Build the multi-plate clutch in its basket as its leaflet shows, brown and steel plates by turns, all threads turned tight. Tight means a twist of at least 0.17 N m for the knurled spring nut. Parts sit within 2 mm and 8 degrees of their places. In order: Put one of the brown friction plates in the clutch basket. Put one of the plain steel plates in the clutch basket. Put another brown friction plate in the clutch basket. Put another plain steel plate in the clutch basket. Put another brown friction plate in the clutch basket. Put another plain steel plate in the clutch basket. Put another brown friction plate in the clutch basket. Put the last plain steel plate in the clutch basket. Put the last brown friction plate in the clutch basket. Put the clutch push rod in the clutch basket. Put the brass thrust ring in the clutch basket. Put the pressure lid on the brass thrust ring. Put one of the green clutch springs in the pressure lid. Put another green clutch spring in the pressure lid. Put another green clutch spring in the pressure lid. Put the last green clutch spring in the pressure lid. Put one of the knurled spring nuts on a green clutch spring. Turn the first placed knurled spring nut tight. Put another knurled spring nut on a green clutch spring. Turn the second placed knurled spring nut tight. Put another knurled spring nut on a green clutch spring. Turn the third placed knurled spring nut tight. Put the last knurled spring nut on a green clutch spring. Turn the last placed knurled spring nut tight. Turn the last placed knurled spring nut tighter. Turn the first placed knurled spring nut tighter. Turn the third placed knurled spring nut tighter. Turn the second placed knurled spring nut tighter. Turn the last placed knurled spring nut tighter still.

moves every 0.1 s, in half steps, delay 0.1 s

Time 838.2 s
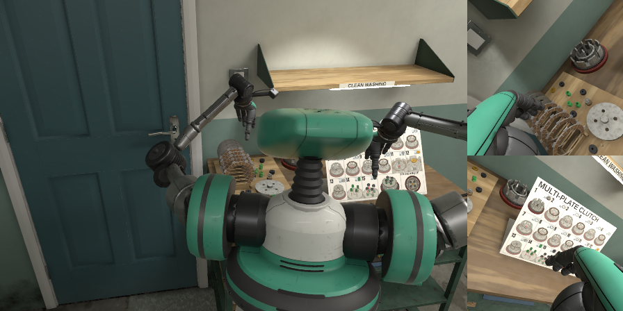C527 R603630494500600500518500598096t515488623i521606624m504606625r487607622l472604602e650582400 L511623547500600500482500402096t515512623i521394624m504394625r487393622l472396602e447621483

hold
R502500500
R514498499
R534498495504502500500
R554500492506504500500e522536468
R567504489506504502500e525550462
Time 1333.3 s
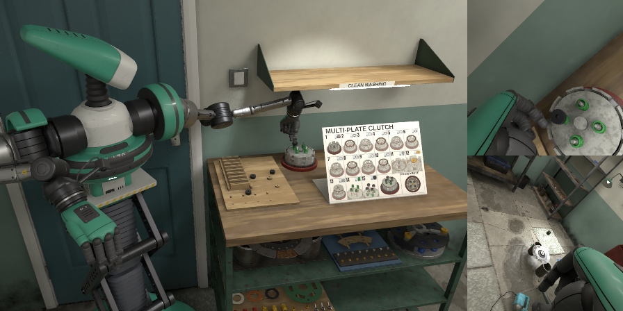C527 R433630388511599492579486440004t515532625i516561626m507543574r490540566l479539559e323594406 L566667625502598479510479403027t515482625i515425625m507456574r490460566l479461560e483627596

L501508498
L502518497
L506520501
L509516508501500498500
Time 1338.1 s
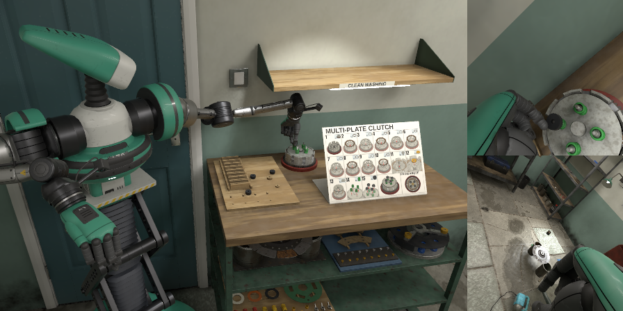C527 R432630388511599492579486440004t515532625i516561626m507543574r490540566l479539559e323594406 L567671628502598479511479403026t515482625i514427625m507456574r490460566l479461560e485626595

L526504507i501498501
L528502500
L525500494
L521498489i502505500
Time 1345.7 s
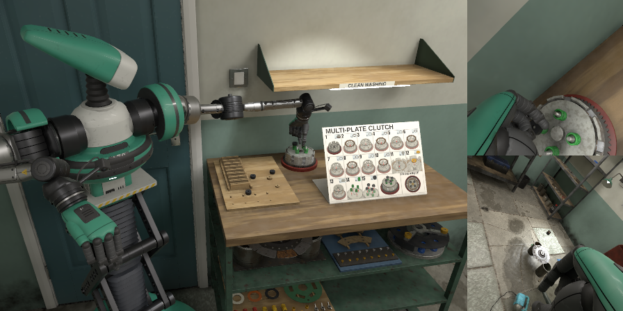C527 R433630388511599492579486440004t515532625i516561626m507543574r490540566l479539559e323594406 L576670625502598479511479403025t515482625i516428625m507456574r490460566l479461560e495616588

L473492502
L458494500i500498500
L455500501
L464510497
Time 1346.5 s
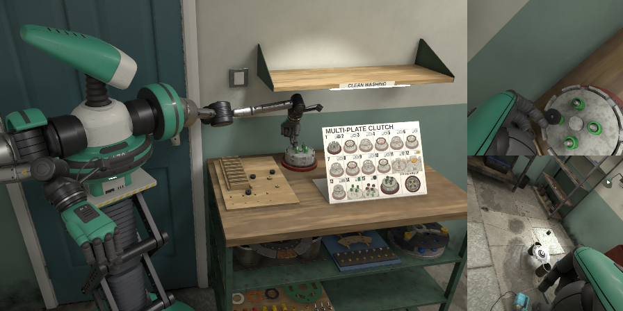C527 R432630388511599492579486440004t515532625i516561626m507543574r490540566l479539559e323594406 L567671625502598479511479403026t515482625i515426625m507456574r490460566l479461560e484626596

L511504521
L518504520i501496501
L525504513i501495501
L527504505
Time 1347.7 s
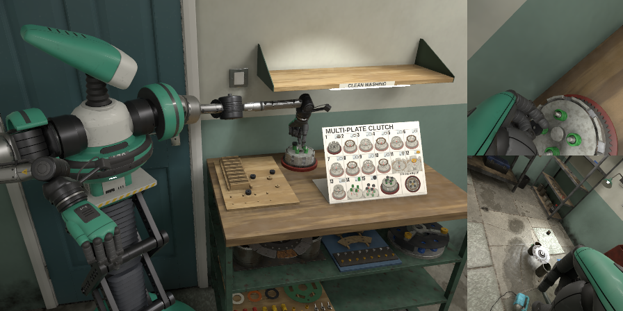C527 R433630388511599492579486440004t515532625i516561626m507543574r490540566l479539559e323594406 L576671626502598479511479403026t515482625i516426625m507456574r490460566l479461560e494616589

L481486500
L464492502i500497500e458534538
L455498501
L461506500
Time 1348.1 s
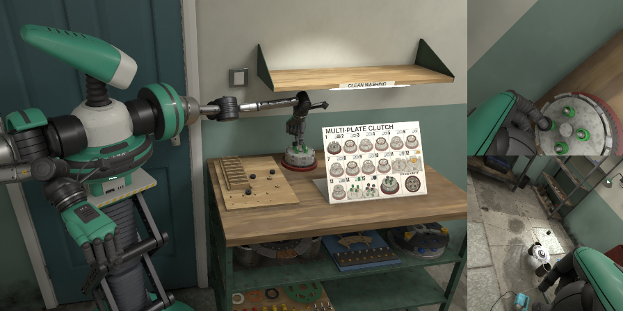C527 R433630388511599492579486440004t515532625i516561626m507543574r490540566l479539559e323594406 L573668625502598479511479403026t515482625i515426625m507456574r490460566l479461560e490619593

L473514495
L490518497
L504516505
L511508513
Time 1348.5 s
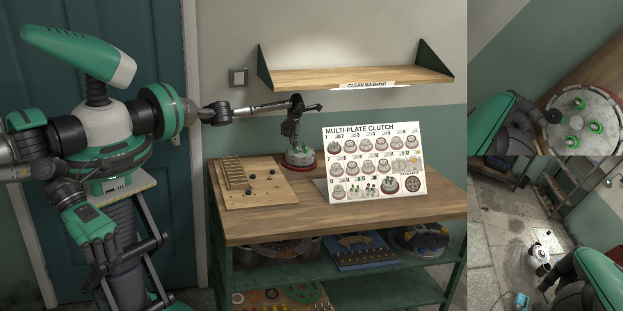C527 R432630388511599492579486440004t515532625i516561626m507543574r490540566l479539559e323594406 L567671625502598479511479403026t515482625i515425625m507456574r490460566l479461560e484626597

L511504521
L516506519i501496501
L523504516i501495502
L529504510i501495502
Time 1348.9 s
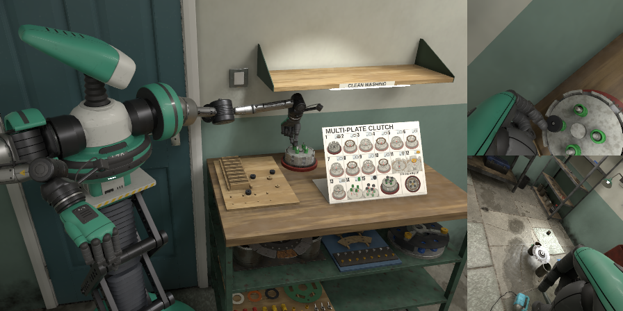C527 R432630388511599492579486440004t515532625i516561626m507543574r490540566l479539559e323594406 L568671628501598479512479403026t515482625i514426625m507456574r490460566l479461560e486623595

L530502504i502499501
L526502495
L521498489i502505499
L513494487i501505499
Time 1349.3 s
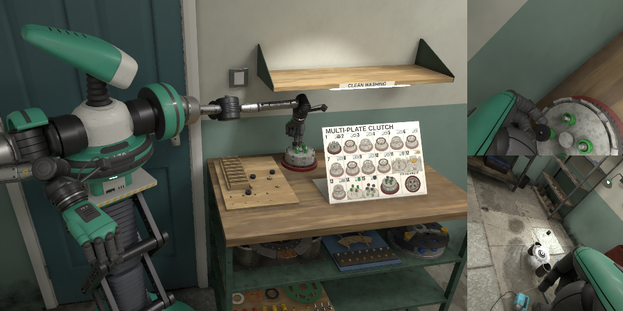C527 R433630388511599492579486440004t515532625i516561626m507543574r490540566l479539559e323594406 L573673629502598479511479403029t515482625i515419627m507456574r490460566l479461560e491619592

L509496482i501507499
L510492483i500505499
L512486488i499506499
L505482496i499503500
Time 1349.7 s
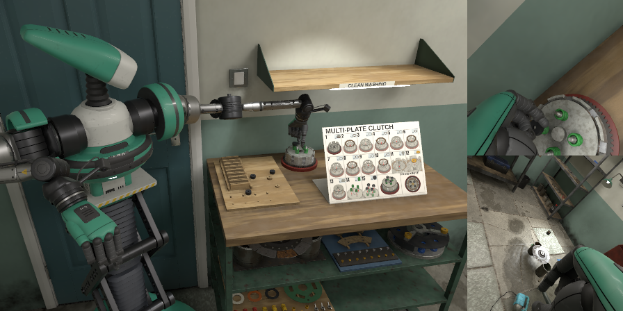C527 R433630388511599492579486440004t515532625i516561626m507543574r490540566l479539559e323594406 L575672626502598479511479403027t515482625i517424625m507456574r490460566l479461560e494617589

L490484501i499499500
L471490499
L454494498i499498500
L446496500
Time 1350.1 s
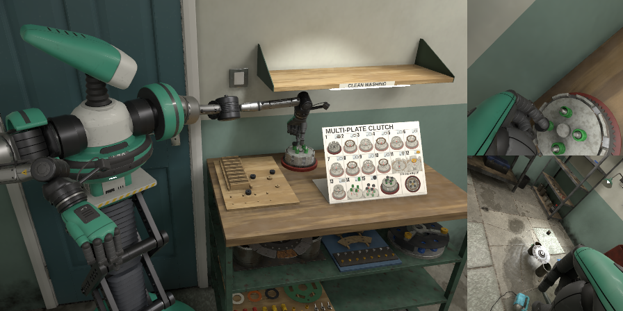C527 R433630388511599492579486440004t515532625i516561626m507543574r490540566l479539559e323594406 L572669625502598479511479403026t515482625i515426625m507456574r490460566l479461560e491618592

L462498501
L484500500
hold
L501500498
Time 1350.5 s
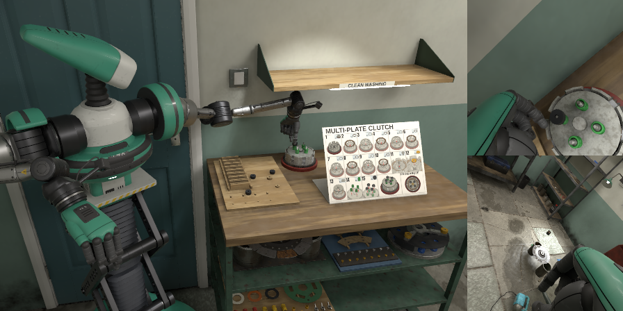C527 R432630388511599492579486440004t515532625i516561626m507543574r490540566l479539559e323594406 L566668625502598479511479403027t515482625i515425625m507456574r490460566l479461560e483626597

hold
L499506497
L499514497
L504518500
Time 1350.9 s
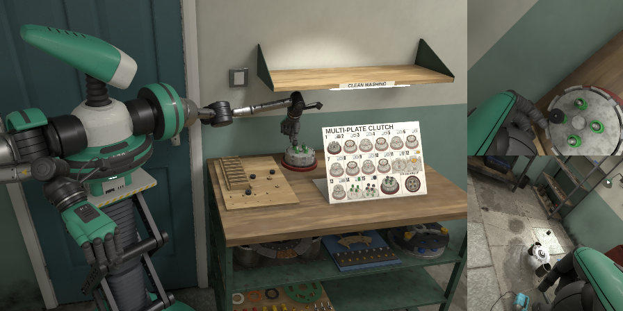C527 R433630388511599492579486440004t515532625i516561626m507543574r490540566l479539559e323594406 L566669625502598479511479403027t515482625i515425625m507456574r490460566l479461560e484626597

L509516508
L510510515
L509504520501502498500
L515504518i501495501
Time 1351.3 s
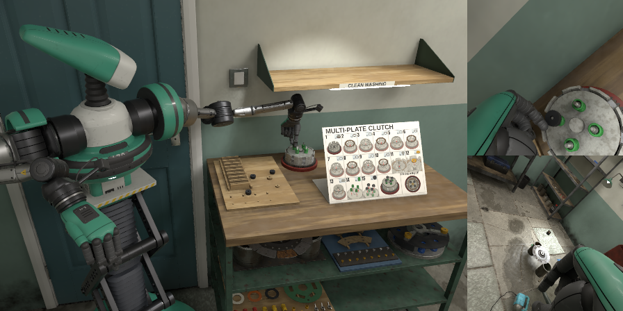C527 R432630388511599492579486440004t515532625i516561626m507543574r490540566l479539559e323594406 L567671626502598479511479403024t515482625i514430625m507456574r490460566l479461560e485625596

L522504518i501493501
L529504513500502500500i501492501
L534506509i501490502
L538508499i502491502
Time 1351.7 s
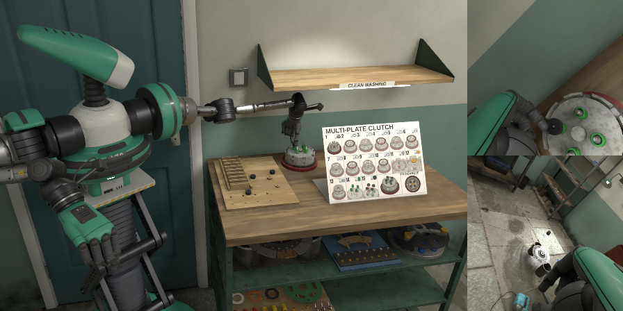C527 R431630388512599492579486440004t515532625i516561626m507543574r490540566l479539559e323594406 L568671629501598480512480403026t515482625i514426625m507456574r490460566l479461560e488622594

L532514494
L523516488
L518516483i504499501
L513502482i502504500e507488497
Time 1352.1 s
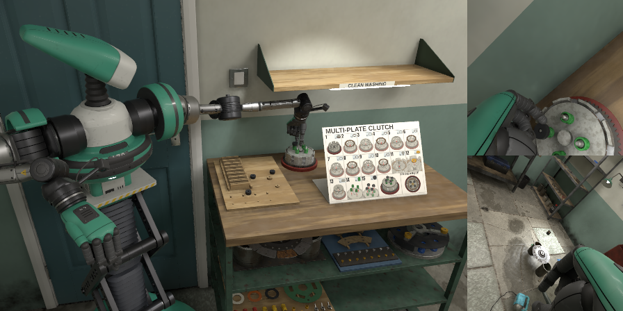C527 R433630388511599492579486440004t515532625i516561626m507543574r490540566l479539559e323594406 L574671628501598480511480403030t515482625i516417626m507456574r490460566l479461560e493618590

L512484488i500505499
L500478496i498504499
L488480500i498503499
L471492501
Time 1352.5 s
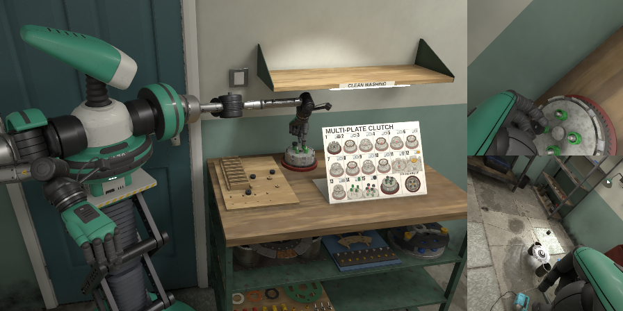C527 R432630388511599492579486440004t515532625i516561626m507543574r490540566l479539559e323594406 L575669625501598480510480403028t515482625i516423626m507456574r490460566l479461560e494615589

L455496501
L453504500
L465512496
L486518496500500500500
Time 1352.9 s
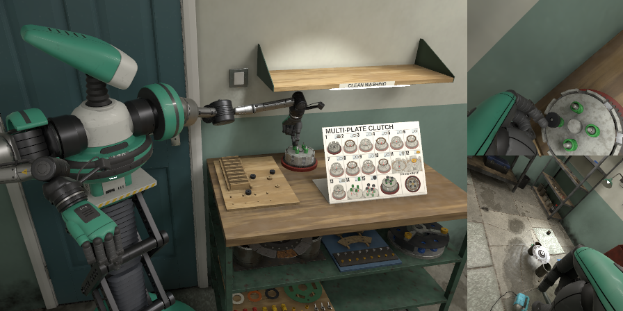C527 R433630388511599492579486440004t515532625i516561626m507543574r490540566l479539559e323594406 L567669625502598479510479403027t515482625i515424625m507456574r490460566l479461560e485624596

L503518502
L510512511
L508504519
L513502522
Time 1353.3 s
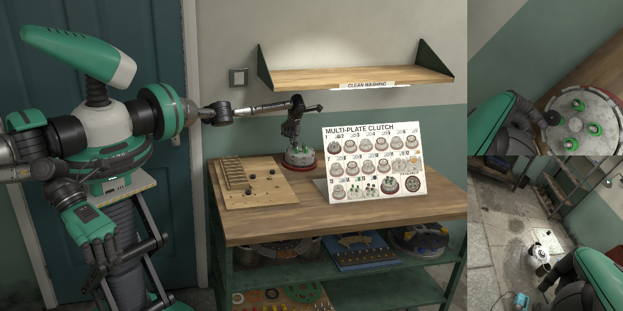C527 R432630388511599492579486440004t515532625i516561626m507543574r490540566l479539559e323594406 L567672626502598479511479403025t515482625i514428625m507456574r490460566l479461560e484626596

L521502520i501494501
L528502515i501490502
L534506509i501488502
L540508503i501487502
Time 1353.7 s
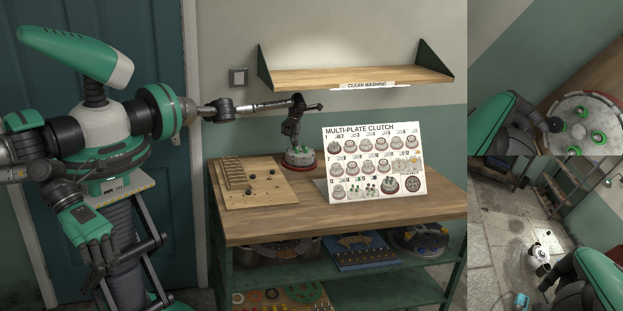C527 R431630387512599492579486440004t515532625i516561626m507543574r490540566l479539559e323594406 L567671629500598479512479403023t515482625i515433624m507456574r490460566l479461560e488622594

L547508500i501485502
L544510496i502487502
L533512487i503491501
L529508483
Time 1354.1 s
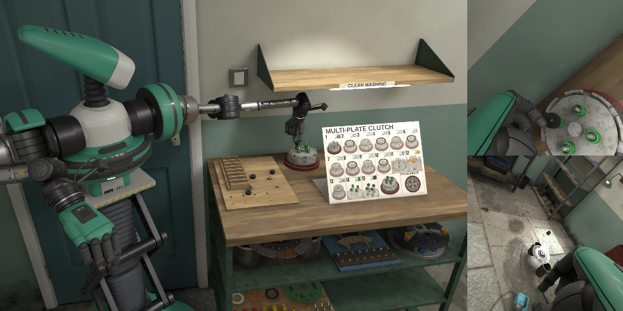C527 R432630388512599492579486440004t515532625i516561626m507543574r490540566l479539559e323594406 L572670628500598480513480403028t515482625i513422626m507456574r490460566l479461560e492618591

L532502489i505497501
L528498496i505502501
L521490501i506506501e491496511
L501490498i506509500e470518531
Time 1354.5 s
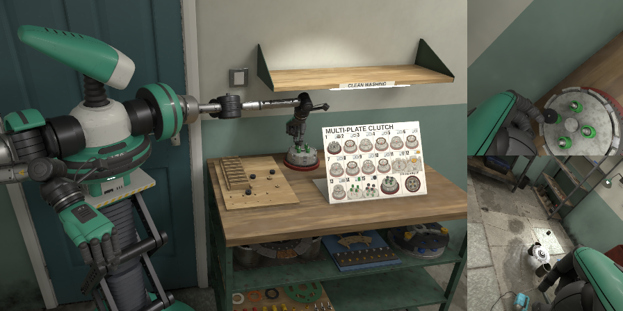C527 R431630388512599492579486440004t515532625i516561626m507543574r490540566l479539559e323594406 L572670626500598480515480403032t515482625i512414626m507456574r490460566l479461560e494616589

L478490494i507511500
L459492494i506514500
L464492497i503512499
L481496500i498502500
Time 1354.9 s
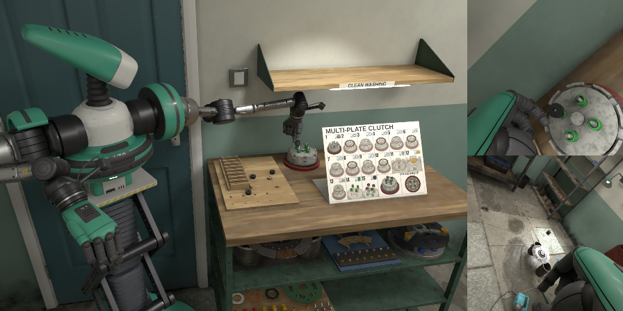C527 R433630388511599492579486440004t515532625i516561626m507543574r490540566l479539559e323594406 L568669625502598480511479403027t515482625i519425626m507456574r490460566l479461560e486623596

Li497499500
Li497498500
hold
Li499499500
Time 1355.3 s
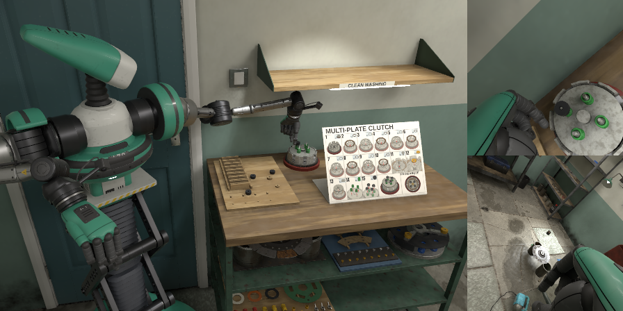C527 R433630388511599492579486440004t515532625i516561626m507543574r490540566l479539559e323594406 L566668625502598479510479403026t515482625i516425625m507456574r490460566l479461560e483625597

L506498506503506499500t500494500i500505500
L515498521510520499500i500505500
L525502532515532498500t500494500i500505500
L528508535517538499500t500497499i500503499l500500499
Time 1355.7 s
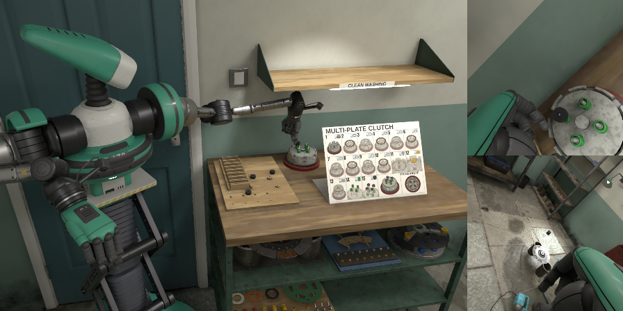C527 R433630388511599492579486440004t515532625i516561626m507543574r490540566l479539559e323594406 L568668627501598482504482402020t515478625i515429626m507456574r490460566l479461560e483625597

L524512533518538497500t500492498i500508498m500500498r500500498l500499498
L520518526518538497500t500498500i500502500m500501500r500499500l500500499
L513522517515532498500t500495499i500505499m500500499r500500499l500500499
L505520508511520497500t500503501i500497501m500500501r500500501l500500501
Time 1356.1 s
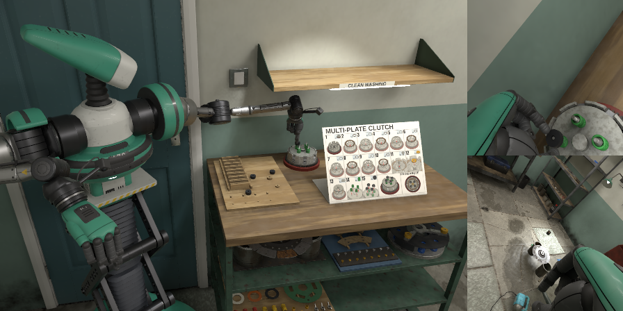C527 R433630388511599492579486440004t515532625i516561626m507543574r490540566l479539559e323594406 L573671634499600496474496403012t515472624i515434625m507457574r490459565l479461559e482625598

L502516501505510499500
hold
L500502500
hold
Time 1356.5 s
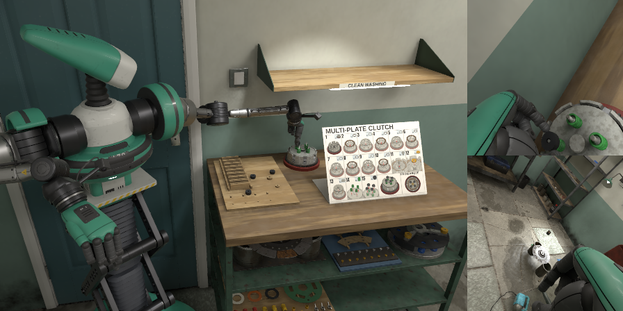C527 R433630388511599492579486440004t515532625i516561626m507543574r490540566l479539559e323594406 L574674635499600500468500405015t515474625i515432625m507456574r490460566l478461560e480627599

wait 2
L502498501t500497500i500502500
Lt500494500i500504500
L502498501500502500500t500494500i500505500
L502498501500504500500t500499500i500505500
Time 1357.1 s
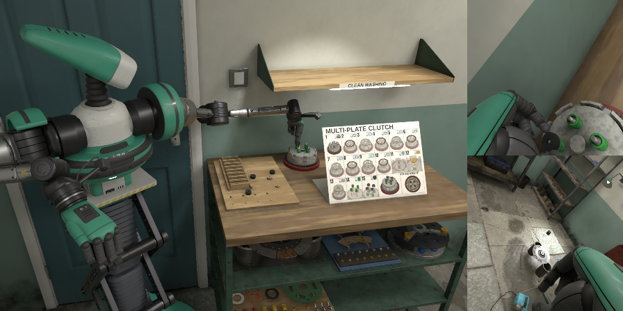C527 R433630388511599492579486440004t515532625i516561626m507543574r490540566l479539559e323594406 L574674635500600500468500405014t515473625i516433625m507456574r490460566l478461560e480627599

L502500501500504500500t501496499i500501500
L500500500500506500500t501486496i501509497m500500499r500500499l501500499
L500500500500510500500t503476492i503518493m500500497r500500497l501500497
L500500500500520500500t503471489i504524490
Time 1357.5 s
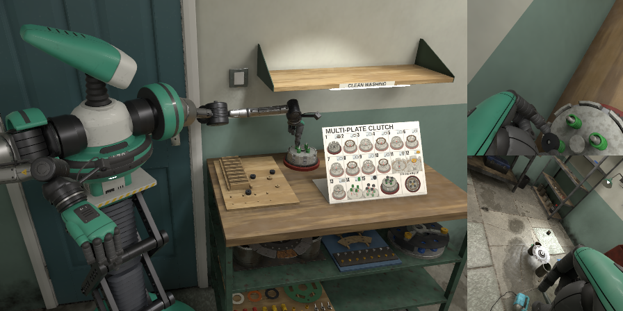C527 R433630388511599492579486440004t515532625i516561626m507543574r490540566l479539559e323594406 L574674635500600500465500406011t515472625i515436625m507456574r490460566l479461559e480627599

L500500500500540500500i504523491m500500497r500500497l501500497e471510517
L499498502500558500500t502473490m500500497r500500497
L498498503500568500500m500500497l500500498
L498500503498572499500t499474490m500500497r500500497l500500498
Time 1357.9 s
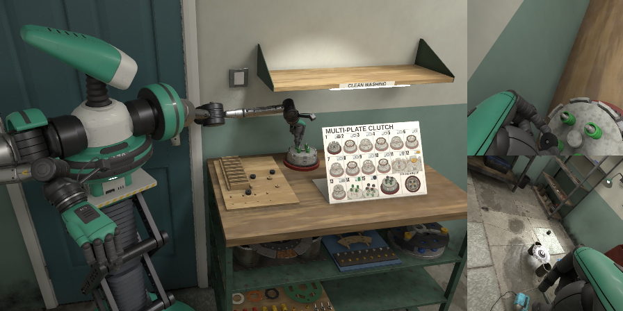C527 R433630388511599492579486440004t515532625i516561626m507543574r490540566l479539559e323595406 L574674635499600500441500419008t517470624i516438625m507456570r490460562l479461556e475629602

L501500503498574499500
L502500501498574499500m500500497r500499497l500499498
L502498501500572500500
L500498500500572500500t494475491m500500497r500499498l500499498
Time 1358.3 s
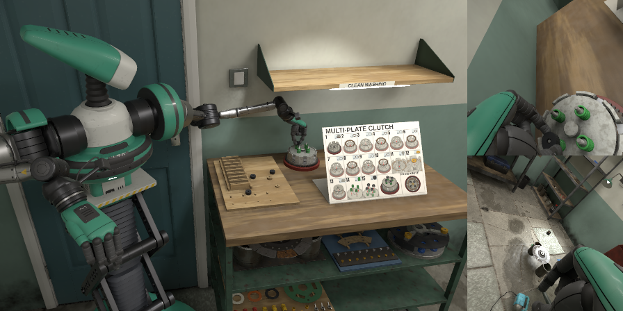C527 R432630388511599492579486440004t515532625i516561626m507543574r490540566l479539559e323594406 L574674635499600500409499458007t521469624i516438625m507456567r490460559l479460553e470631604

L501500498498572499500
L501500498498568499500
L501498498501546498500t492476491i504523491m500499498r499499499l500499499
hold
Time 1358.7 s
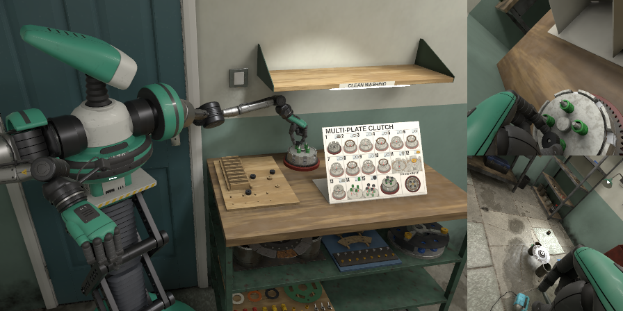C527 R433630388511599492579486440004t515532625i516561626m507543574r490540566l479539559e323595406 L574674635500600500400500501007t521469624i516437625m507456564r490459557l478459552e475628602

L500498500500504500500
Lt490475490i503524490r500499499
hold
Lt495481494i502516494r500499500
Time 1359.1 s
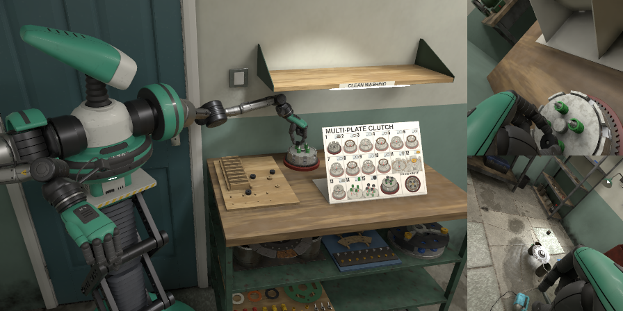C527 R432630388511599492579486440004t515532625i516561626m507543574r490540566l479539559e323595406 L574674634500600500401500515007t518469624i517439625m507455562r490458556l478458551e477627601

L503500507500494500500t500493498i502506498r500500501
L503500507502484501500t502500500i501500500r500501500
L501500505502454501500t501501500i501498500e466510517
L500500504502424501500t500501499i501498500
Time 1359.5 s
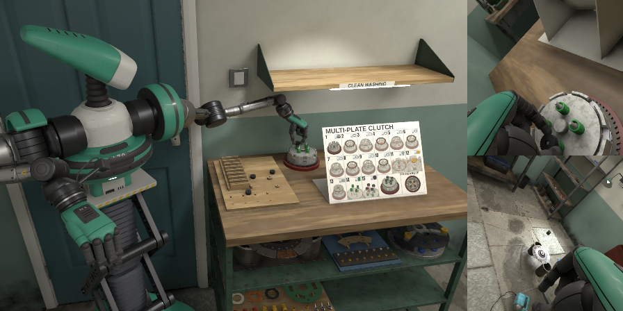C527 R433630388511599492579486440004t515532625i516561626m507543574r490540566l479539559e323594406 L574674634500600499401500510009t519471625i517438625m507455562r490458556l478458551e476628602

L498502503501406498500t499501499i501498500
L500500500501402498500t499501500i500498500
L500500500501402498500t500501500
L503498499500402500500
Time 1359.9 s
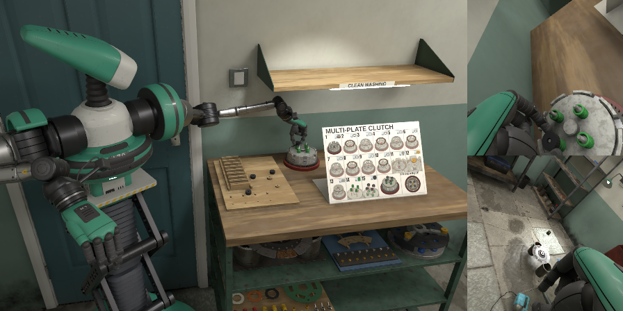C527 R432630388511599492579486440004t515532625i516561626m507543574r490540566l479539559e323595406 L574674635500600500413500452014t519474624i518435625m507455562r490458556l478458551e470630605

L502500501502400501500t499501500i499500500m500501504r500500503l500500502
L500498500502402501500t497500500i498499500m500501506r500501503l500501503e569464467
L497498501502420501500t497500500m499500507r500501507l501502506
L497496501500442500500i499498500m499500506
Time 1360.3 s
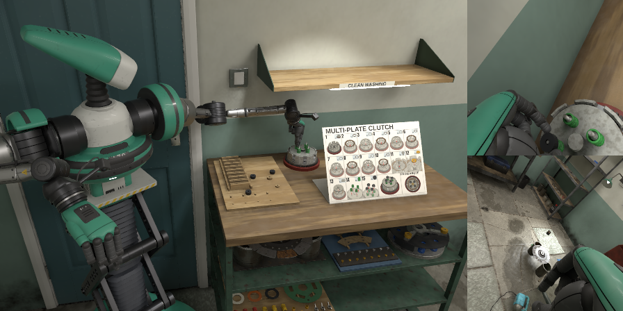C527 R433630388511599492579486440004t515532625i516561626m507543574r490540566l479539559e323594406 L574674635500600500465500407014t518474624i517434625m507456566r490459558l478459552e479626600

L497498501500454500500t499500500i499499500m500500505r500500503l500500503
L500500500500458500500m500501504r500500502l500500502
L500498500501464503500m500500502r500500502
L499496502500480500500m500500501r500500502
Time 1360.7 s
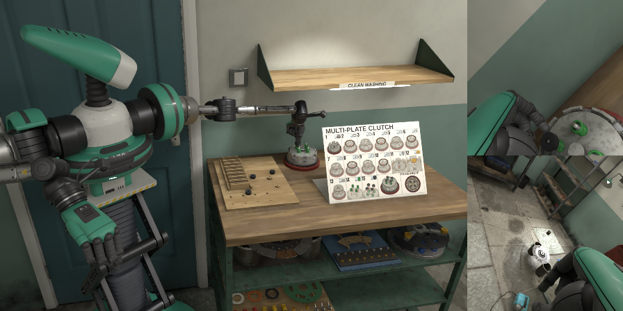C527 R432630388511599492579486440004t515532625i516561626m507543574r490540566l479539559e323594406 L574674635500600500502500400015t516474624i515432625m506457573r490459563l478460557e489620593

L499496502500492500500r500500502l500500501
Lm500500501
hold
hold
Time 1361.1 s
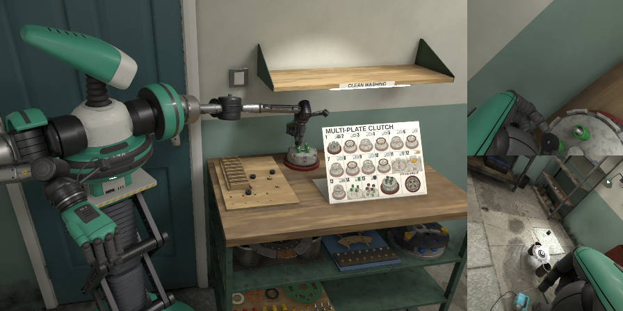C527 R433630388511599492579486440004t515532625i516561626m507543574r490540566l479539559e323594406 L574674635500600500511500401015t516474624i515432625m506457574r490460566l478460559e493617590

L498502499500502500500t500496500i500503500l501501501
L497502501500504500500t500495500i500504500
Lt500495500i500504500
L499498502502504501500t499501500i500504500
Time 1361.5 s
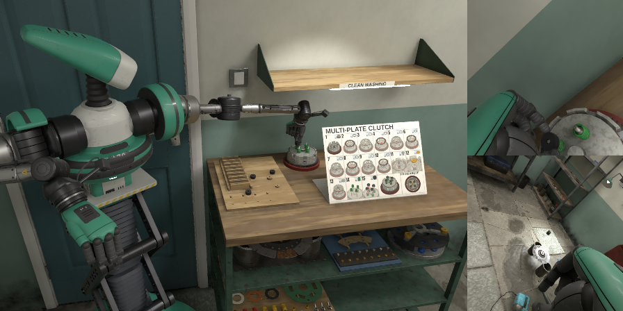C527 R433630388511599492579486440004t515532625i516561626m507543574r490540566l479539559e323594406 L573674635500600500510500401012t516472625i515434625m506457574r490460566l479461560e492618591

L500500500502506501500i500504500
L500500500500506500500t500498499i500501500
L500502500498510499500t501487497i501508498m500500499r500500498l500499499
L500502500500520500500t502478493i503517493m500500497r500500497l500500497
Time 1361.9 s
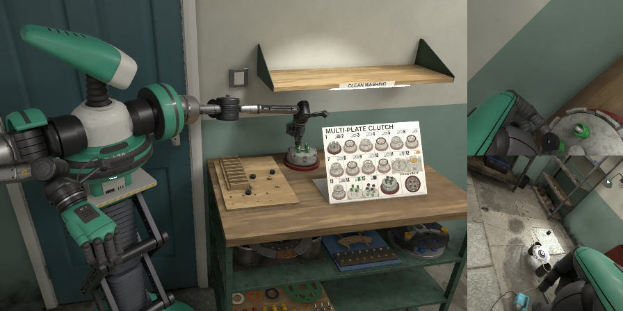C527 R433630388511599492579486440004t515532625i516561626m507543574r490540566l479539559e323594406 L573674635500600500507500400011t515473625i515437626m506457574r490460566l479461560e491618592

L501500498500540500500t502472490i504523490r500500497l501500497
L502500501500556500500m500500497r500500497l501500497
L502498501498566499500t500476491i504524490m500500497r500500497
L502498501500568500500t498475491m500500497r500500497l500500498e444522534
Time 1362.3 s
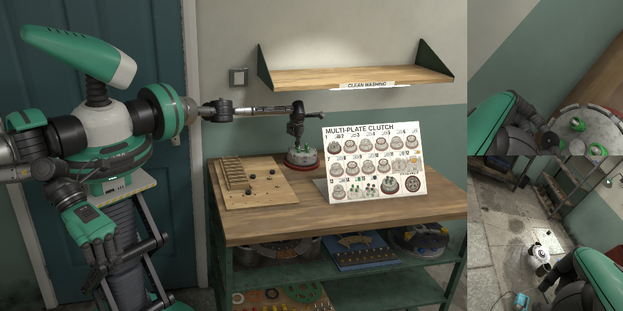C527 R433630388511599492579486440004t515532625i516561626m507543574r490540566l479539559e323594406 L573674635499600500481500402008t519470624i515437625m507456571r490460563l479461557e483624598

L504498500500570500500t495475491m500500497r500500497l500500498
L505498499500570500500
L503498499498570499500t493475491m500500497r500499497l500499498
L497500501498570499500
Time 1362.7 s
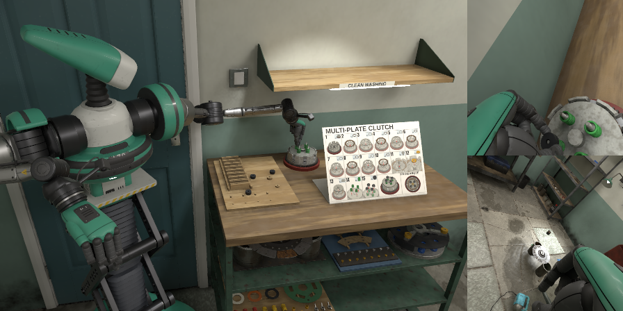C527 R433630388511599492579486440004t515532625i516561626m507543574r490540566l479539559e323594406 L574674635499600500437500422007t521469624i515439624m507456568r490460559l479461554e474628603

L496500502498570499500t493476491m500500497l500499498
L495500504500568500500r499499498
L493502508500568500500t496480492m500499498l500499499
L492502509499568502500
